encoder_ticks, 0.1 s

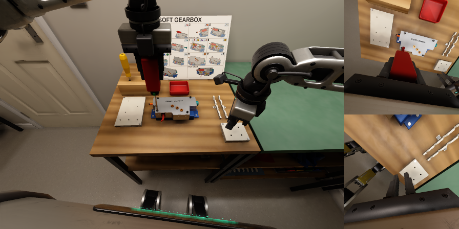R joints 94 48 -97 122 -90 85 7, 359 -160 102, 0 0 -100, 92 -39 0, 16. L joints 103 31 -86 100 -77 99 -102, 419 98 228, 0 0 -100, 13 -99 0, 42. Torso joints 372. Base. Head 6 52. Camera 113 8 438, 61 6 -79, 11 -99 0
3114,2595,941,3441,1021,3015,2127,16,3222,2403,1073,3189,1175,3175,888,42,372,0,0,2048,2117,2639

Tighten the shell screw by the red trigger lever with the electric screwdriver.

3114,2593,942,3437,1023,3015,2125,16,3212,2407,1067,3196,1165,3162,887,32,371,0,0,2048,2116,2639
